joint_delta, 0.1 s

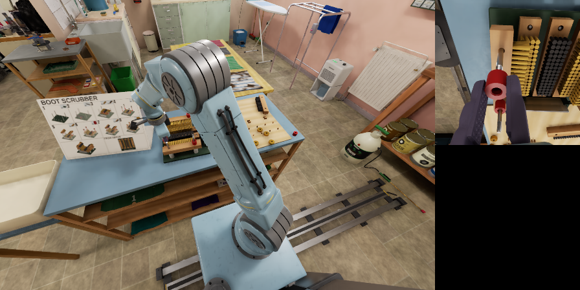R joints -29 30 -2 98 -15 61 90, 513 241 167, 0 0 -100, 98 18 0, 21. Torso joints 484. Base. Head -19 52. Camera 11 160 665, 59 -20 -78, -32 -95 0

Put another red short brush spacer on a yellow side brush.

R500506500505504487504480 B500500500
